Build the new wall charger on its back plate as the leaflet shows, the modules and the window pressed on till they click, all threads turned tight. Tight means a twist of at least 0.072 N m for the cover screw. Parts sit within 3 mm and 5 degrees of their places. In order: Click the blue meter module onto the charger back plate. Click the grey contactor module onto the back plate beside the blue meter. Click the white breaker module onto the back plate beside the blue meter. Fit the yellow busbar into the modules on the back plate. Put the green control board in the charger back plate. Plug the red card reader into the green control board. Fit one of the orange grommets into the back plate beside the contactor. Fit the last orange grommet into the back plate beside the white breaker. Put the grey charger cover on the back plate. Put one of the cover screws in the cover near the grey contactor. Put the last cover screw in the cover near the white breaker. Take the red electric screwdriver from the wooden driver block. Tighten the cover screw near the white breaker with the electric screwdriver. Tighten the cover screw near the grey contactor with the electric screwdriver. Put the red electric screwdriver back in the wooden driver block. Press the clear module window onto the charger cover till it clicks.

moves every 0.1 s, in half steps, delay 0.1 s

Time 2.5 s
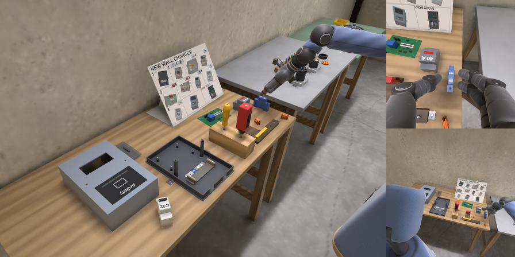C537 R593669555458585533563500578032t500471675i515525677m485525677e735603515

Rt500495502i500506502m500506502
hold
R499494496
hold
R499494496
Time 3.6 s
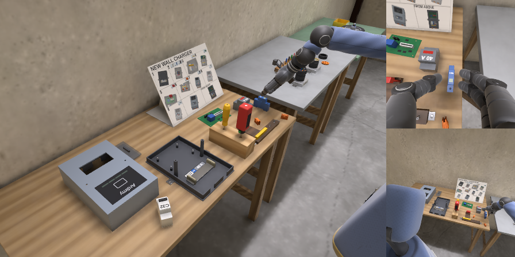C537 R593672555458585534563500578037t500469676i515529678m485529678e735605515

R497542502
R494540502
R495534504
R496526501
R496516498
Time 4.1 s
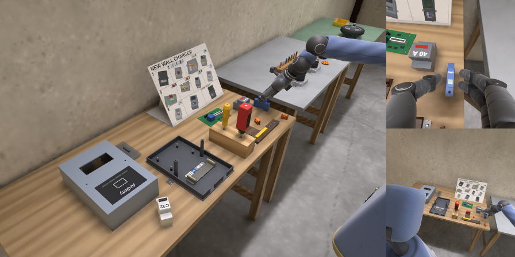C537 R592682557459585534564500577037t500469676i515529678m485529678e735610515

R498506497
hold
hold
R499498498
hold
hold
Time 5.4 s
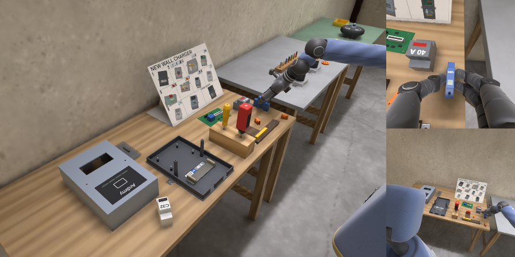C537 R592683557459585534564500577016t500479677i515518678m485518678e734611515

Rt500532484i500474489m500474489
Ri500475489m500475489
R500494497
R500492497
R499488496
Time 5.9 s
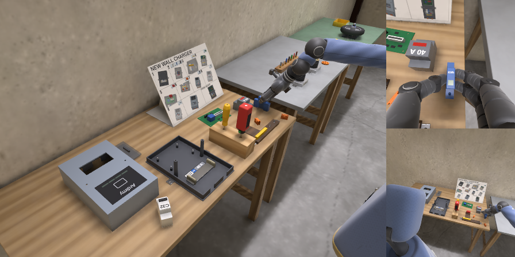C537 R592683557459585534564500577011t500482675i515516677m485516677e735611515

R499484493
R505474483
R511464469
R518454448
R526446429e524468491
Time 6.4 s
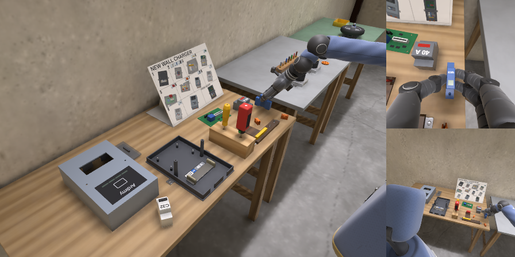C537 R593679554458584534564500577011t500482675i515516677m485516677e736609514

R529442414
R531436404499500498500
R528432399
R520428400
R512426402
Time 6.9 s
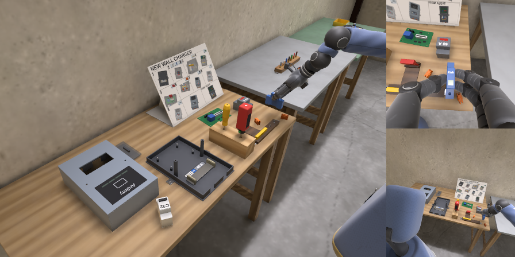C537 R601662529458584534564500577011t500482675i515516677m485516677e742597512

R504422402
R499420402e473432501
R495416403e467424500
R490416406e463412496
R483416407e459396489
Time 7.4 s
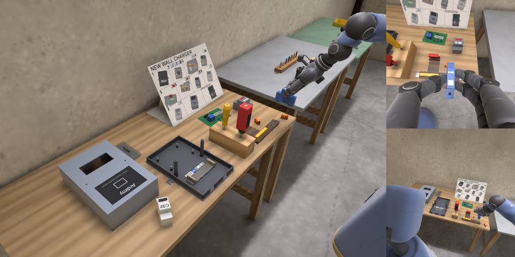C537 R602642505458584534564500577011t500482675i515516677m485516677e735579512

R477416409e455388485
R469420409e450392481
R460432407e435400480
R451448406e421414481
R440464402e411406474
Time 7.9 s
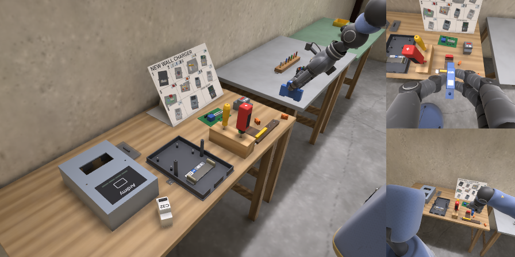C537 R597625484459585534564500577011t500482675i515516677m485516677e723555509

R432484401e409384455
R426500403e406370436
R422514411e404374423
R421528419e394408433
R420542428e381460459
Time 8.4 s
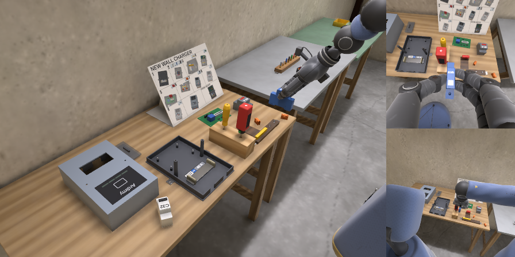C537 R577623458460585534564499577011t500482675i515516677m485516677e688518491

R416554436498498501500e371502479
R411560442e366522486
R408560445e367530483
R406558449e374536479
R402556453e380540477
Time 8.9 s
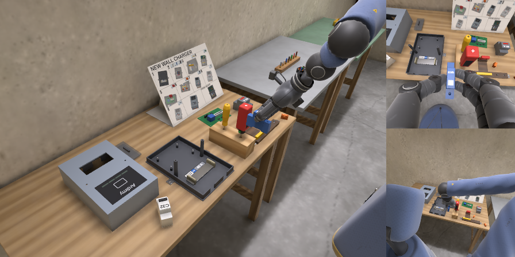C537 R554638443460585534564500577011t500482675i515516677m485516677e653521484

R399556460e387546477
R396554468e395550476
R393550475e405552476
R393548480e412552475
R399548485
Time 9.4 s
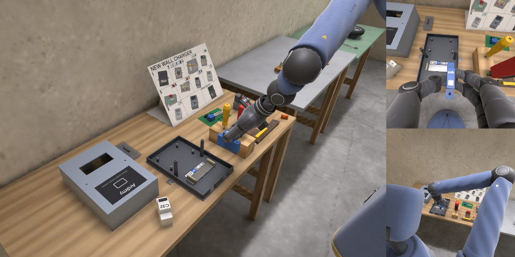C537 R528652434460585533564500577011t500482675i515516677m485516677e625532475

R415544488t500529485i500475488m500475488
R435538492
R459528494
R481518495
R494508499
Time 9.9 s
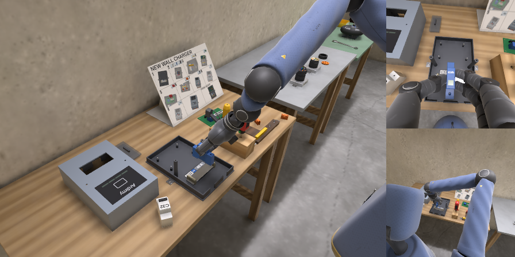C537 R510663432460585533564500577011t500482675i515516677m485516677e612541471

R500502500
hold
hold
hold
R500498503503502500500
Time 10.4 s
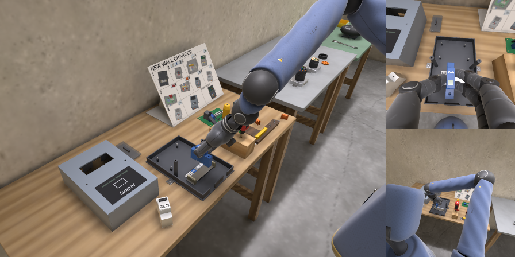C537 R510664432459585533563500577011t500482675i515516677m485516677e612542472

R498500507506502501500
R498506507506502501500
R501512504504502499500
R501524502
R500532500
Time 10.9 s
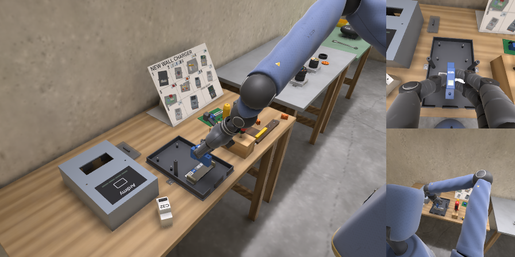C537 R509667434460584537565497576011t500482675i515516677m485516677e610543470

R500538497
R500538497
R500540497
R502538499
R503532498
